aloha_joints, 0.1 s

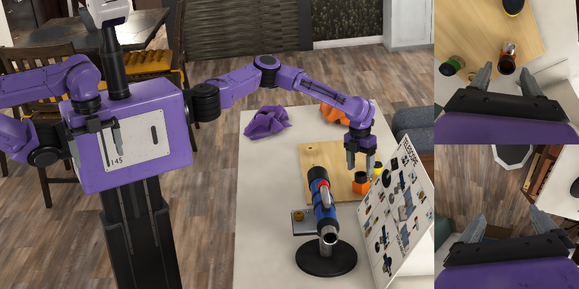R joints 151 45 71 116 -1 -118 107, 333 -132 452, 0 0 -100, 0 100 0, 94. L joints 83 119 77 88 -61 -84 -76, 210 707 99, 1 0 -100, 93 37 0, 62. Torso joints 813. Base. Camera 1678 -303 1064, -85 30 -43, 38 92 -12
[1.451, 2.071, 1.336, 1.531, -1.069, -1.461, -1.328, 0.66, 2.640, 0.778, 1.246, 2.031, -0.018, -2.066, 1.870, 1.00, 0.813, 0.000, 0.000, 0.000]

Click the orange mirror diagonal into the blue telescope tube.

[1.457, 2.052, 1.290, 1.519, -1.098, -1.410, -1.355, 0.66, 2.639, 0.777, 1.246, 2.030, -0.018, -2.066, 1.870, 1.00, 0.813, 0.000, 0.000, 0.000]
